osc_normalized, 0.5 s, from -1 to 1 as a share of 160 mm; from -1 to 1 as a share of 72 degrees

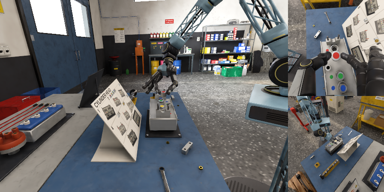R 567 256 213, -23 62 -75, 93 37 3, 26, tips 0 -26 176, 30 108 170, 0 24 178, -30 100 174. Base. Camera 149 944 465, 60 -73 -33, -78 -62 -3

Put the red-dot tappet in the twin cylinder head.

[-0.129, 0.259, -0.292, 0.003, 0.001, 0.047, 0.85, 0.000, 0.000, 0.000, 0.000, 0.000, 0.000, 0.000, 0.000, 0.000, 0.000, 0.000, 0.000, 0.000, 0.000, 0.000]
